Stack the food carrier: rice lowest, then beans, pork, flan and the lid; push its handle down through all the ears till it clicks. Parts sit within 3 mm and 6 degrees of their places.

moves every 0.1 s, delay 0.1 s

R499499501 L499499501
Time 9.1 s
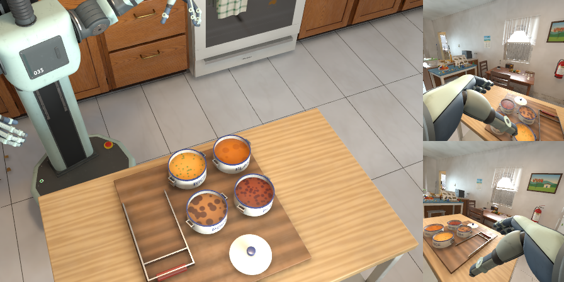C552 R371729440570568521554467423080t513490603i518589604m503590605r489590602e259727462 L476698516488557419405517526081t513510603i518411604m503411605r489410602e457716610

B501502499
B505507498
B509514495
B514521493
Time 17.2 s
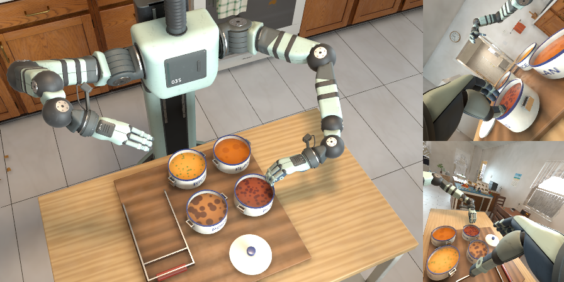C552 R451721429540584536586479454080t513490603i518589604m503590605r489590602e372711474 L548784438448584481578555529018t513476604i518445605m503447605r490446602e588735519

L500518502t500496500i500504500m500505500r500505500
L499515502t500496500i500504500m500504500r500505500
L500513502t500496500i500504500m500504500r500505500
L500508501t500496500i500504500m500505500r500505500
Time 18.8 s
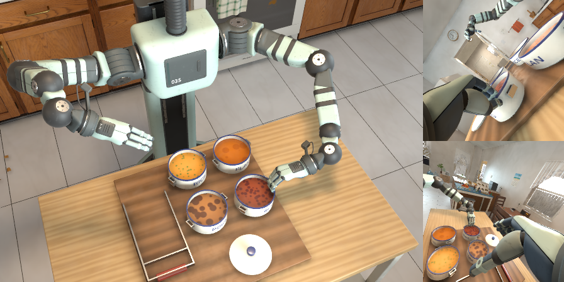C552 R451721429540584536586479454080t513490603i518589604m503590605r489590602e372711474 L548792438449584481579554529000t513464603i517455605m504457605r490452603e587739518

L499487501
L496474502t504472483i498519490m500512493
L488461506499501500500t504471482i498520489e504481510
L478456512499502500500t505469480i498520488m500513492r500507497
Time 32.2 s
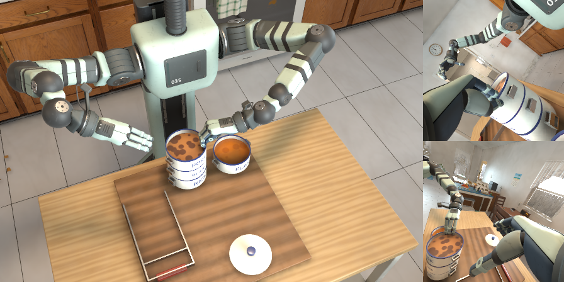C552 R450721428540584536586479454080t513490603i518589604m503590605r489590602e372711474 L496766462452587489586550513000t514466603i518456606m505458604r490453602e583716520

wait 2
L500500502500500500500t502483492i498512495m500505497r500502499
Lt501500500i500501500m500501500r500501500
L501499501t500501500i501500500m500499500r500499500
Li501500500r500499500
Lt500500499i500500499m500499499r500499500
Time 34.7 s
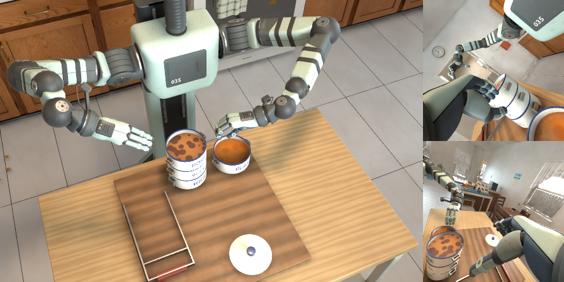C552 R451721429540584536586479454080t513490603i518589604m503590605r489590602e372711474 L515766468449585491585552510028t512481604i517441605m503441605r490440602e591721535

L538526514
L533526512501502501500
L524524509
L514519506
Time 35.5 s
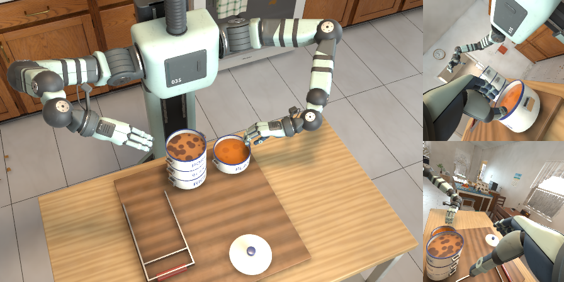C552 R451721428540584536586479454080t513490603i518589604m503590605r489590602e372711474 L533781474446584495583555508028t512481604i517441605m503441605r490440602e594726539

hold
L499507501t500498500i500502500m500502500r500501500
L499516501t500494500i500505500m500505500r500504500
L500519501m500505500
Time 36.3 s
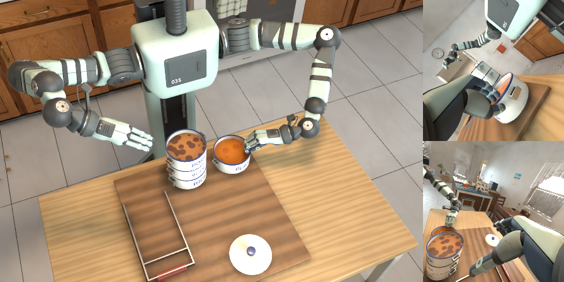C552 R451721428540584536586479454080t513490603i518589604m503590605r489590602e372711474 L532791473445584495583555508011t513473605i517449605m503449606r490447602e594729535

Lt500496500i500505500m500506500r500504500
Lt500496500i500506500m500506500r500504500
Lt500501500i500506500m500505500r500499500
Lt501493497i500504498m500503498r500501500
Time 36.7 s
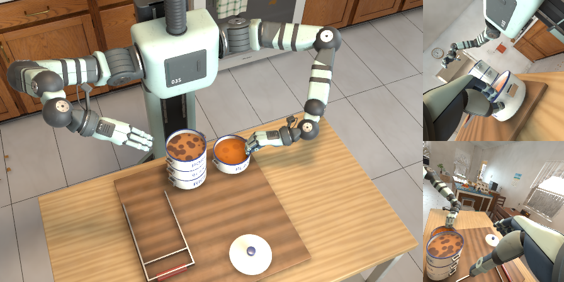C552 R451721429540584536586479454080t513490603i518589604m503590605r489590602e372711474 L532792473446584494583555508004t513471605i518454606m503455606r490449602e594730535

Lt501491497m500502498
Lt501490497
Li500503499r500502499
Lt501491497m500503498
Lt501490497i499505498m500504498
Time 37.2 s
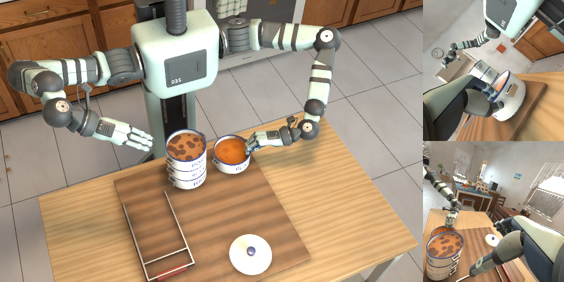C552 R451721429540584536586479454080t513490603i518589604m503590605r489590602e372711474 L532792473446584495583555508001t513469604i517455605m503455605r490450602e594730535

Lt501489496i499506497
Lt501488496
Lt502487495i500506497m501504498r500502499
L500497501t502486495i500507498m501505498
L500496501t502485494i500507497r500503499
Lt502484494i499508497
Lt502483493i499509496
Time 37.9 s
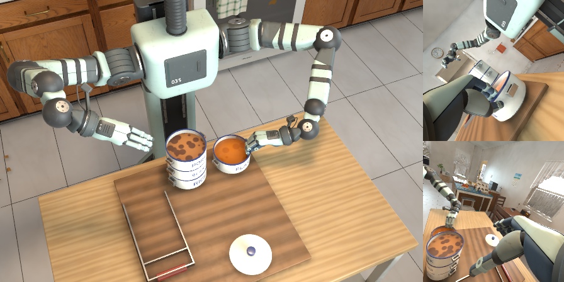C552 R451721428540584536586479454080t513490603i518589604m503590605r489590602e372711474 L532792473446584495584554508000t513468604i517455605m504455605r489450602e594729535

hold
L500498501t502481492i500510496m500506497r500504499
hold
Lt503479491i499512495m500507497
Lt503478490r501505498
hold
Lt502483493i500510496m501505497r501504498
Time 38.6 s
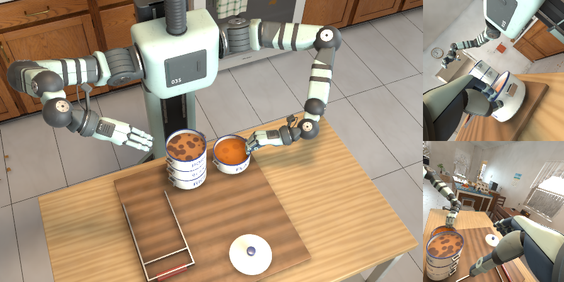C552 R451721429540584536586479454080t513490603i518589604m503590605r489590602e372711474 L532791473446584495584554508000t513467603i516455605m503456605r490451602e594729535

Lt501495498i500504499m500502499r500501500
Lt500501500i501500500m500499500r499499500
Lt500501500r499499500
Lt500501500i500499500m500499500r500498500
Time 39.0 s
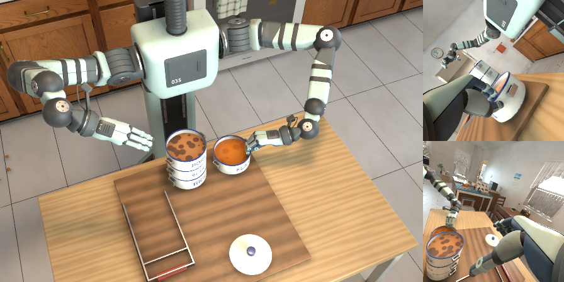C552 R451721428540584536586479454080t513490603i518589604m503590605r489590602e372711474 L532791473446584495584554508003t512470604i517454605m503455605r489450602e594729535

Li500499500m500498500r500498500
Lt500502500i500497500m500497500r500496500
Lt500507500i500493500m500492500r500494500
Lt500512500i500490500m500489500r500492500
Lt500510500i500490500m500490500r500493500
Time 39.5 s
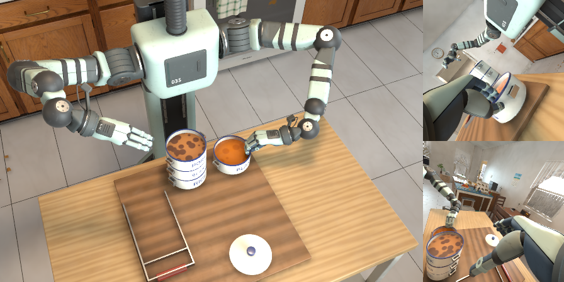C552 R451721429540584536586479454080t513490603i518589604m503590605r489590602e372711474 L532791473446584494583555508013t512474604i517449605m503449605r489444602e594729535

Lt500505500r500496500
Lm500497500r500499500
hold
Li501499500
hold
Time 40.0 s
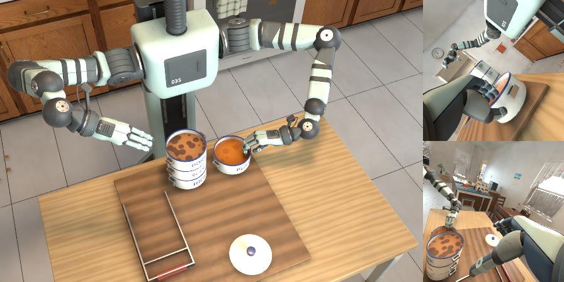C552 R451721428540584536586479454080t513490603i518589604m503590605r489590602e372711474 L532791473446584495583555508028t512481604i518440605m503440605r489439602e594729535

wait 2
L499488502
L498477503
L498474503
L498478502
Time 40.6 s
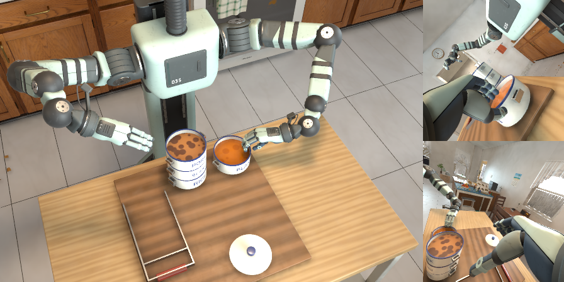C552 R451721428540584536586479454080t513490603i518589604m503590605r489590602e372711474 L532785474446584495583555508028t512481604i518440605m503440605r489439602e594726538

L499487501
L500495501
hold
hold
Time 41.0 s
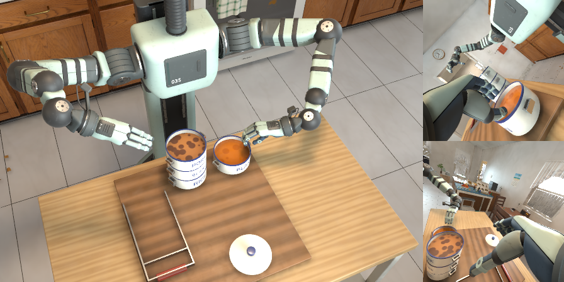C552 R451721428540584536586479454080t513490603i518589604m503590605r489590602e372711474 L532781474446584495583555508028t512481604i518440605m503440605r489439602e594725539

hold
L502507500t500499500i500502500m500502500r500502500
L503515498t500496500i500505500m500505500r500506500
L503518498m500505500
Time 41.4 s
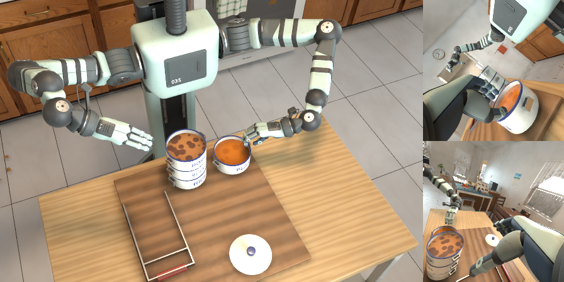C552 R451721429540584536586479454080t513490603i518589604m503590605r489590602e372711474 L532784473446584495583555508025t512480604i518442605m503442605r489442602e594726538

L501517499t500496500i500505500m500505500r500506500
L500516501t500497500i500505500m500505500r500506500e500510494
L500514502t500497500i500505500m500505500r500506500
L500508502t500497500i500505500m500505500r500506500
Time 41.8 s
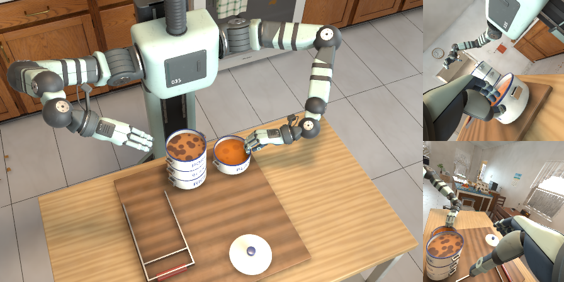C552 R451721428540584536586479454080t513490603i518589604m503590605r489590602e372711474 L533791473446584495583555508015t513476604i518448605m503449605r489449603e594730535

L500502501t500496500i500506500m500506500r500501499
Lt500496500i500506500m500506500
Lt500496501i500506500m500506500r501500499
Lt500496500
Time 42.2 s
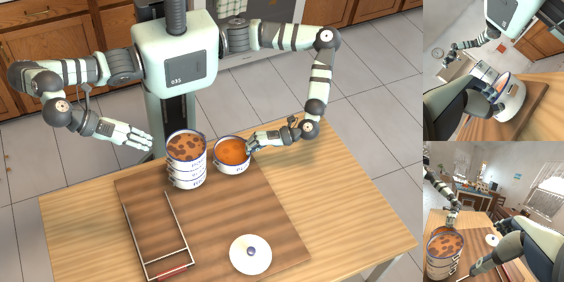C552 R450721429540584536586479454080t513490603i518589604m503590605r489590602e372711474 L532792473446584495583555508005t513472604i518454606m503455606r489449602e594730535

Lt500495500i499501499m500501499
Lt501492497i499508497m500504498
Lt503478490i498517493m501508496r500503499
Lt505467481i498523489m501513493r500505498
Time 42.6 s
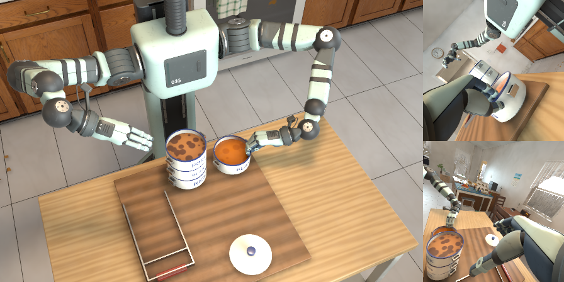C552 R450721428540584536586479454080t513490603i518589604m503590605r489590602e372711474 L533792473446584495583555508000t513468604i518456606m503457606r490450602e594730535

Lt505465479i497524487m501513493r500506498
Li497524486m500513492
Li497523487
Li498521489r501505498
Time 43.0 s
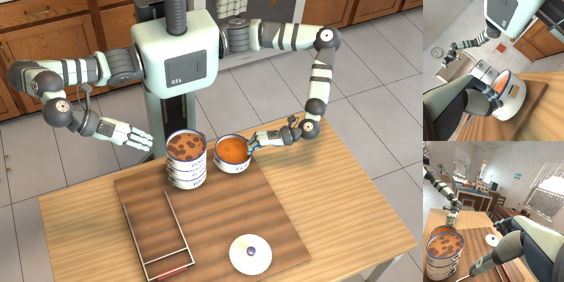C552 R451721429540585536586479454080t513490603i518589604m503590605r489590602e372711474 L533792473446584495584554508000t513466603i518459605m504459605r489452602e594729535

Lr501505498
L499498501
L499488501
L499476501
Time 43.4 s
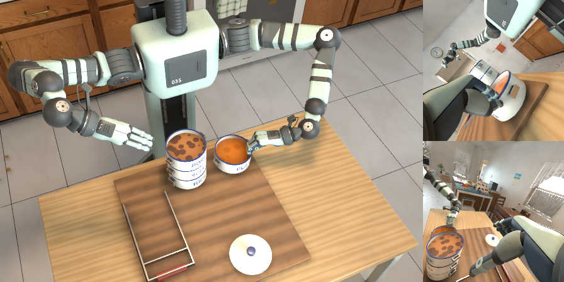C552 R451721428540584536586479454080t513490603i518589604m503590605r489590602e372711474 L533790473446584495584554508000t513467603i517457606m504459605r490453601e594729536

L499462501i498524486m500511493
L500452501
L500448501
L500446501
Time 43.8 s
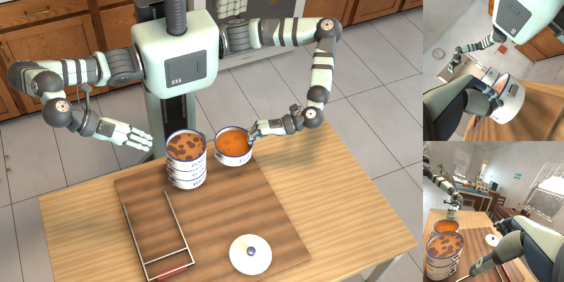C552 R451721429540584536586479454080t513490603i518589604m503590605r489590602e372711474 L533772473447584495584554508000t514466603i517456606m504458605r490453601e594723541

L498447500
L495447499500499502500
L487450496500499501500
L478454494499499500500
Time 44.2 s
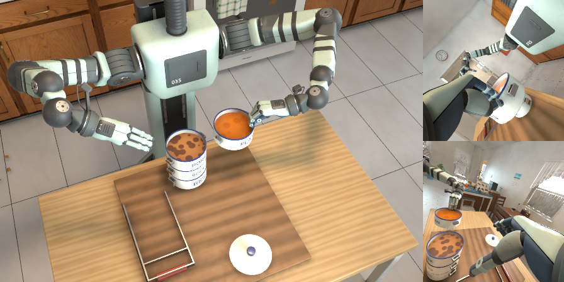C552 R451721429540584536586479454080t513490603i518589604m503590605r489590602e372711474 L530750472447584495584554509000t514466603i517456606m504458605r490453601e592717544

L466465490499498500500e494491485
L458477487500497499500t503468480m501512492e491491477
L454489485500497499500
L453496485499498499500
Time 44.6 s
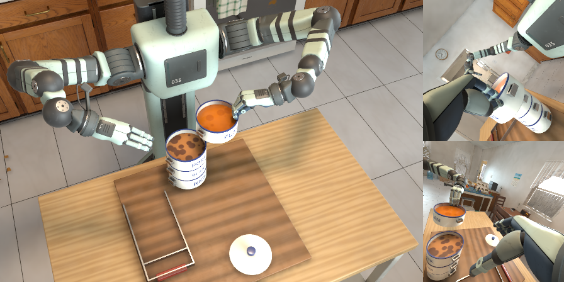C552 R451721428540584536586479454080t513490603i518589604m503590605r489590602e372711474 L514740466450586493585551512000t514466603i517456606m503458605r490453601e588712536

L455503486499498499500
L461507488499498499500
L473511492499498500500
L486513496
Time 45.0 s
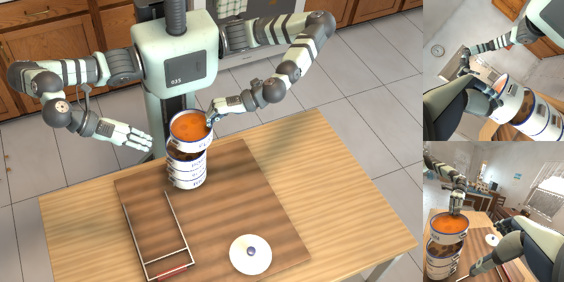C552 R450722428540584536586479454080t513490603i518589604m503590605r489590602e372711474 L497743461452588492587548514000t514466603i517456606m502458605r490454601e582708525

L496509500499499501500
L500502502
Lt502469481
hold
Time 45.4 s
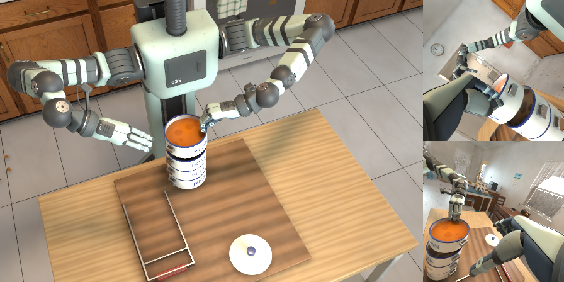C552 R451721428540584536586479454080t513490603i518589604m503590605r489590602e372711474 L496746460452587491586548514000t514466603i517456606m502458605r490454601e581709524

Lt504469481r500502499
L501498501499500501500
hold
Lt503469481
hold
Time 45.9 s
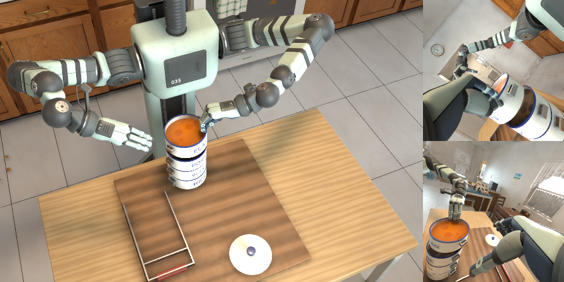C552 R450721428540584536586479454080t513490603i518589604m503590605r489590602e372711474 L496746460452587491586549514000t514466603i517456606m502458605r490454601e581709524

Lr500503499
hold
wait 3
L501501502500502501500
L501504502500503502500
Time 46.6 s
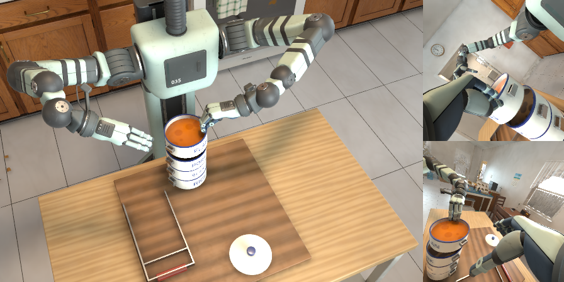C552 R450721428540584536586479454080t513490603i518589604m503590605r489590602e372711474 L496746460452587491586549513000t514466603i517456606m502458605r489454601e581709523

L500506502499504502500
L500506502499504502500
L500505503500504502500
L501504502500504502500
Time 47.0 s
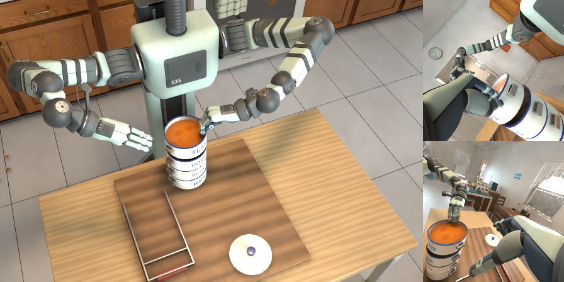C552 R450721428540584536586479454080t513490603i518589604m503590605r489590602e372711474 L496749460450586494586550508000t514466603i517456606m502458605r489454601e581711521

L501505502
L501505502
L500505502
L500504502
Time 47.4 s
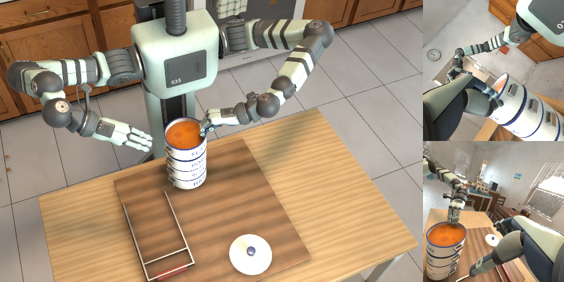C552 R450721428540584536586479454080t513490603i518589604m503590605r489590602e372711474 L496752460450586495586551506000t514466603i517456606m502458605r489454601e581712520

L501502502
hold
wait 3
L500500502500500500500t502483492i499513494m501506496r500501499
Lt500501500i500501500m500501500r500501500
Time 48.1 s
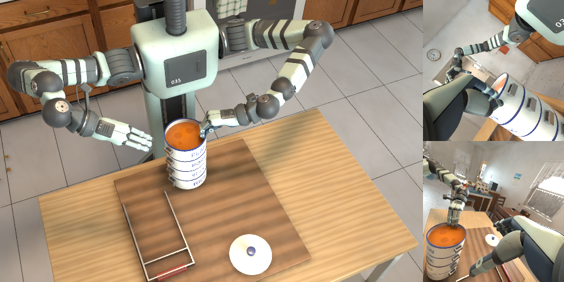C552 R450721428540584536586479454080t513490603i518589604m503590605r489590602e372711474 L496753461450586495586551506000t514466603i517456606m502458605r489454601e581712520

Li500499500m500499500r500499500
hold
Lt500500499i500500499m500499499r500499500
Lm500499499r500499500
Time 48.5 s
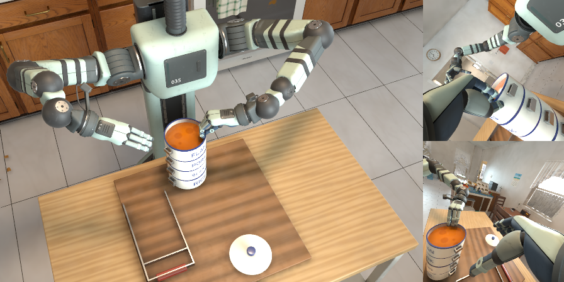C552 R450721428540584536586479454080t513490603i518589604m503590605r489590602e372711474 L496753461450586495586551506001t514468603i517453606m502456606r489452601e581712520

Lt500504500i500496499m500495499r500495500
Lt500510501i500491499m501489500r500492500
Lt499512501i500491499r500492501
L501500501t499506501i500495500
